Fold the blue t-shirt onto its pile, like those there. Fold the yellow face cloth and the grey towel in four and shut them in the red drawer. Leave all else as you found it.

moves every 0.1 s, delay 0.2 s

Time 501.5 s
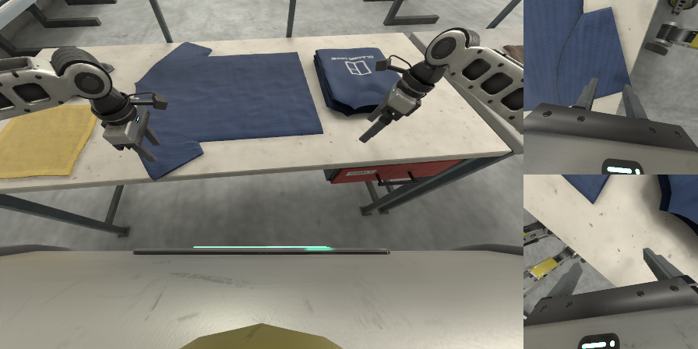C562 R574600343477597494544516589110e611548281 L427599319500600500509500400045e379530268 E500562

R464494521505479492500e470494529
R468492518505481492500e472491525
R473492516505484493500e476491520
R478492513504487494500e480491516
R483493510503489495500
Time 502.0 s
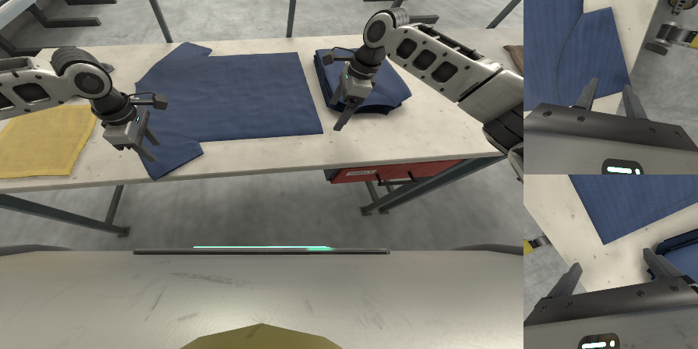C562 R554597355492600496507504600110e595544296 L427599319500600500509500400045e379530268 E500562

R487494507502492496500
R492496504501495498500
R497498502501498499500
hold
hold
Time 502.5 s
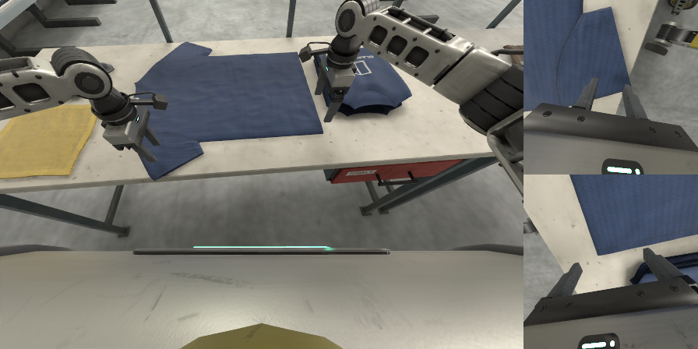C562 R547594359500600500491500600110e589542301 L428599319500600500509500400045e379530268 E500562

R500507499500500500482 L498504499
R499514499500500500463 L497508498
R499517498 L497510498
R498516499500500500477 L497510499
R499516499 L497510499
